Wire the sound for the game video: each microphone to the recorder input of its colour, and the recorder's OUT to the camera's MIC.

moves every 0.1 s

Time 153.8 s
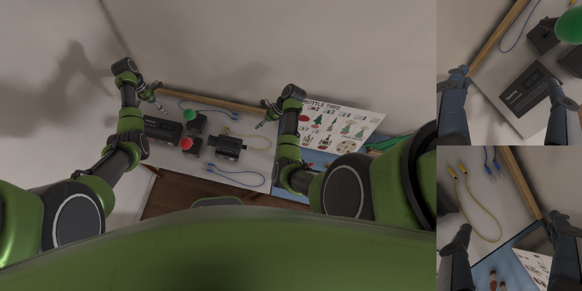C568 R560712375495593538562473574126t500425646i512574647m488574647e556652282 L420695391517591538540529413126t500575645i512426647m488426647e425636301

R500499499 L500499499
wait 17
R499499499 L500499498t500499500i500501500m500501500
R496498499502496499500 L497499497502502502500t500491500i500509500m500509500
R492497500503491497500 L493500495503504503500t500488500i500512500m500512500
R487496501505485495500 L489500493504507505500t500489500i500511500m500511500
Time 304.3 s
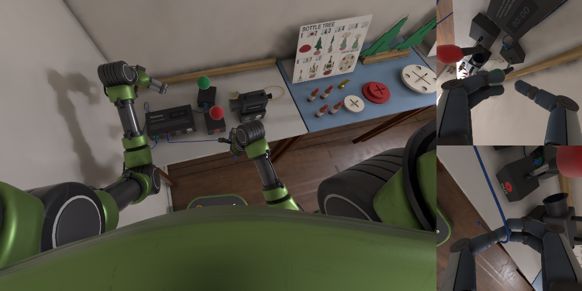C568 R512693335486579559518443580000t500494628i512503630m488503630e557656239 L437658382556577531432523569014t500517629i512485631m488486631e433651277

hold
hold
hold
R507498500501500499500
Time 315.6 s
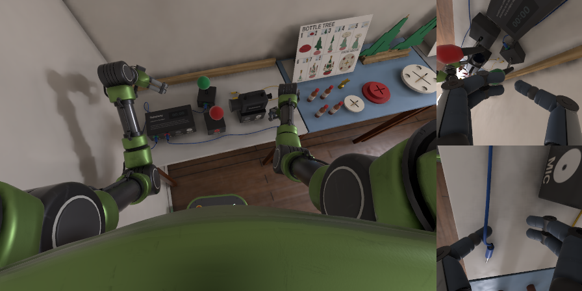C568 R575721372493598517459482590053t500464633i512535634m488535634e557648294 L436658381556577531432523569014t500517629i512485631m488486631e433651277

R499498501499500500500t500496505i500504505m500504505
R499498501499500500500t500496505i500503505m500504505
R499499502t500496505i500504505m500504505
R498499503t500497505i500503505m500503505
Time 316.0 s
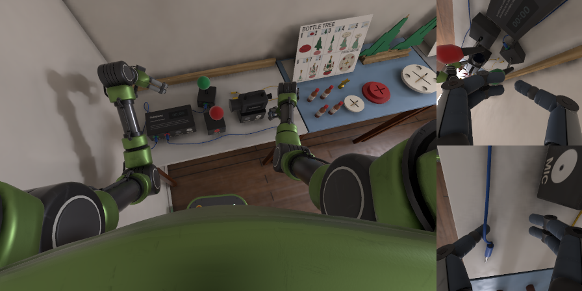C568 R575721372493598516459483590062t500460638i512539640m488539639e557647295 L436658381556577531432523569014t500517629i512485631m488486631e433651277

R498499503t500496506i500504506m500504506
R498498503
R499494502502500501500t500497503i500502503m500502503
R499488501505500502500i500501501
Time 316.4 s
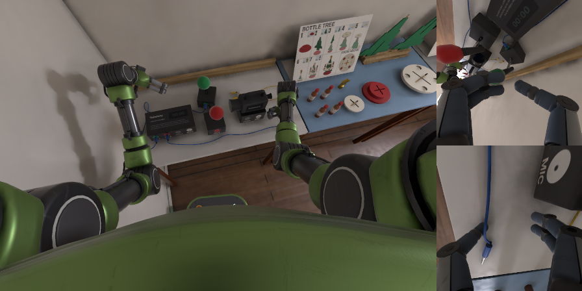C568 R574720373493598516459482590073t500455645i512544646m488545646e557646296 L436658381556577531432523569014t500517629i512485631m488486631e433651277

R500484499507500503500
R500482498508500503500
R500481498508500504500
R500482498508500504500
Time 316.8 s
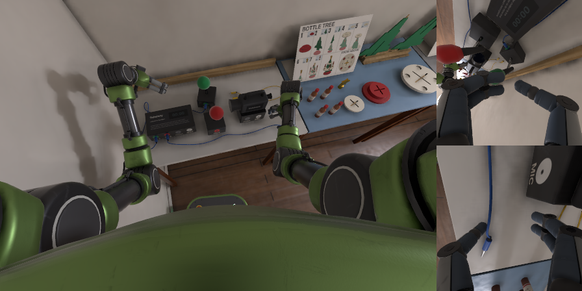C568 R574715374489596524460474588074t500453646i512545647m488545647e557649291 L436658381556577531432523569014t500517629i512485631m488486631e433651277

R500487499
hold
hold
R500498499
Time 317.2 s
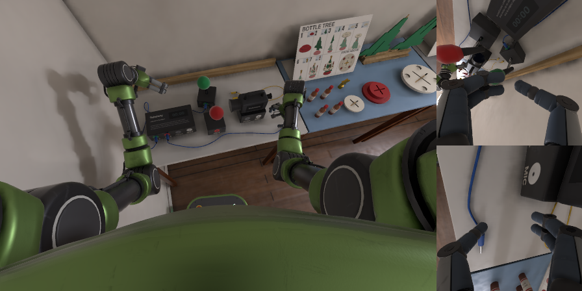C568 R574712374487595529461469587074t500454646i512545647m488545647e557650288 L436658381556577530432523569014t500517629i512485631m488486631e433651277

hold
hold
R507496506502501497500t500507492i500492490m500492490
R515491514504502495500t500512486i500488485m500488485
